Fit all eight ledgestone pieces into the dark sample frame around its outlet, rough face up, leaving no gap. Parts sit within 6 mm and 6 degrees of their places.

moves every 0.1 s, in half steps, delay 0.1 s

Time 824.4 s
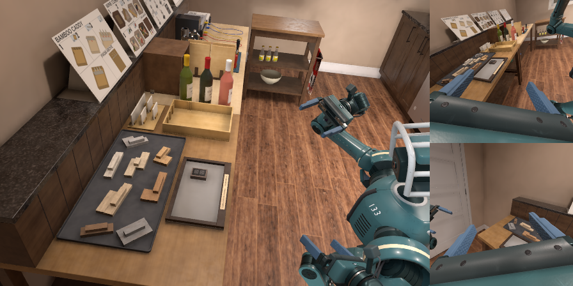C538 R593641463414509451450469581110e639692539 L586679376463524590587544524110e603740322

hold
R500498500 L500498500
R500490500e500490500 L500490500e500490500
R500478500e500478500 L500478500e500478500
R500468500e500468500 L500468500e501468502
R500460500e500460500 L500460500e500460500
R500452500e499452498 L500452500e498452496
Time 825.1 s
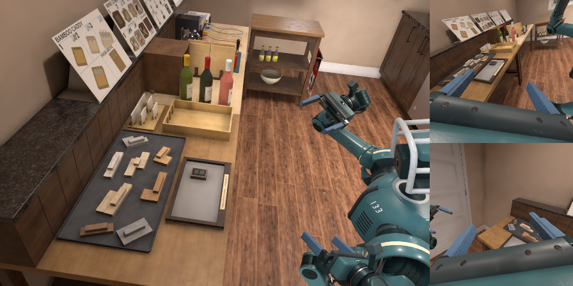C538 R593636463414509451450469581110e639688539 L586674376463524590587544524110e603736322

R500448500e499450498 L500448500e499448494
R500452500e499454498 L500452500e500452496
R500458500e500458500 L500456500e499456498
R500462500e500462500 L500462500e499462503
R500460500e500460500 L500460500e501462502
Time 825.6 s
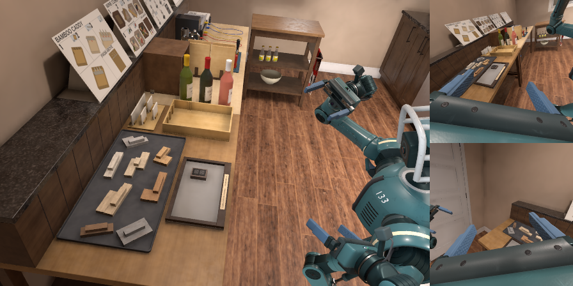C538 R593623463414509450450469581110e639675538 L586661376463524590587544524110e602723321

R500458500e500458500 L500458500e500458500
R500460500e500460500 L500460500e500460500
R500460500e500460500 L500460500e500460500
R500460500e500460500 L500460500e501460502
R500460500e501458502 L500460500e501460502
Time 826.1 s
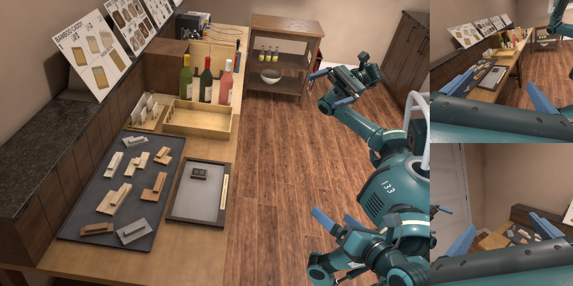C538 R593611463414509451450469581110e639662538 L586649376463524590587544524110e602709321

R500458500e501458502 L500458500e501460502
R500454500e500456500 L500454500e500454500
R500454500e500454500 L500454500e500454500
R500454500e500454500 L500454500e499454498
R500460500e500460500 L500460500e500460500
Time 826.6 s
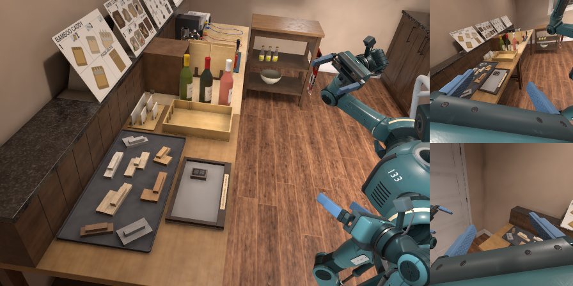C538 R593600463414509451450469581110e639652538 L586638376463524590587544524110e602700321

R500462500e500462500 L500462500e500462500
R500462500e500462500 L500462500e500462500
R500464500e501462502 L500462500e499464503
R500470500e502468504 L500470500e502472508
R500480500e502478504 L500482500e502482508
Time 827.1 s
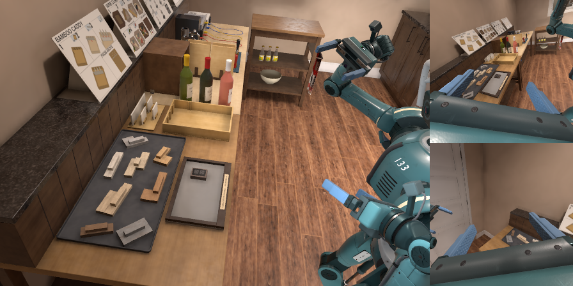C538 R593590463414509451450469581110e639641539 L586627376463524590587544524110e602689321

L500492500e502492504
hold
hold
hold
hold
hold
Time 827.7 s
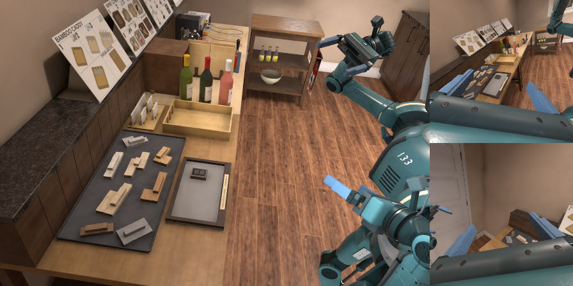C538 R593587463414509451450469581110e640639539 L586625376463524590587544524110e603687322

B505500505
B515501514
B526502525
B537503535
B546504544
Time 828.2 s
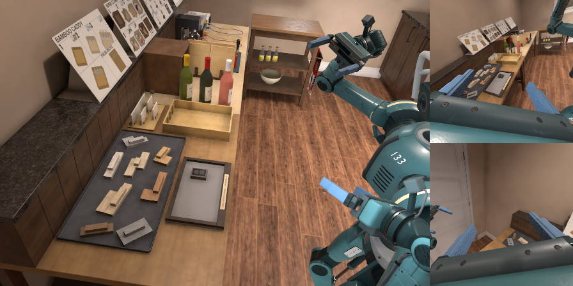C538 R581587459417509445445469578110e622639538 L580625372457524587585544530110e600687319

B554505552
B559506557
R497500499 B563506561
B566507563
B567507565
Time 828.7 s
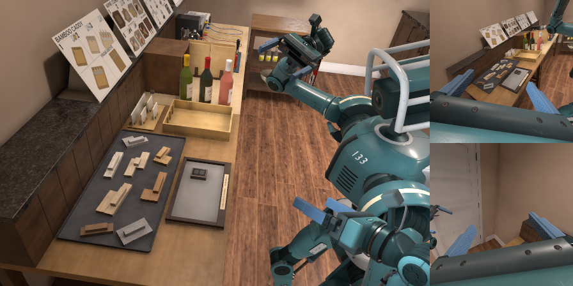C538 R542587442431509428430469564110e565639529 L560625357439524576576544547110e591687310

B564507562
B560506558
B555505553
B548504547
B538504538
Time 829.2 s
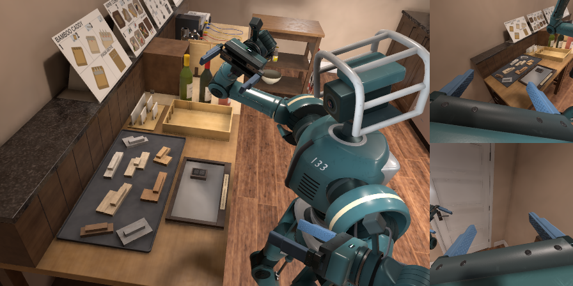C538 R511587420446509416418469549110e521639511 L546625340426524562566544561110e586687301

B528503528
B518501518
hold
hold
hold
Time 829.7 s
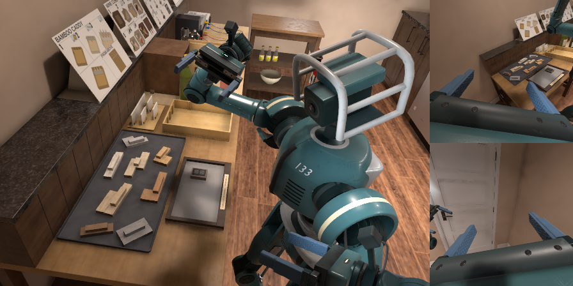C538 R500587410453509412415469542110e500639499 L541625333421524557561544566110e584687296

hold
hold
hold
hold
hold
hold
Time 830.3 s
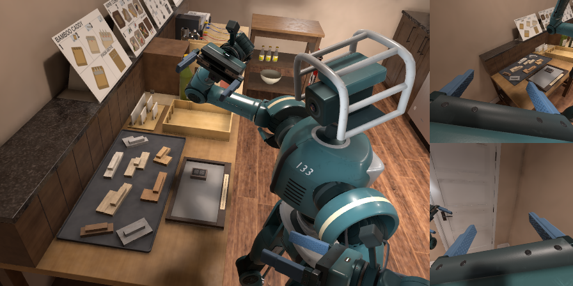C538 R501587410453509412415469543110e501639500 L542625333421524557561544566110e584687296

R489516506501500497500
R478536514504500495460
R465554520505500493460
R457568525507500492460
R449584529508500489460
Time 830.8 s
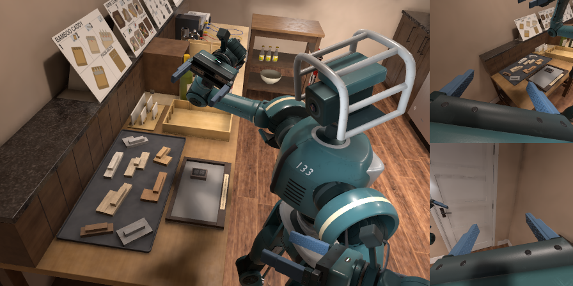C538 R496596413453513413414471542093e502645504 L542625333421524557561544566110e584687296

R444594531510500488460
R441600533511498487464
R439602534511498487500
R441600533511500487500
R442602535511500487500
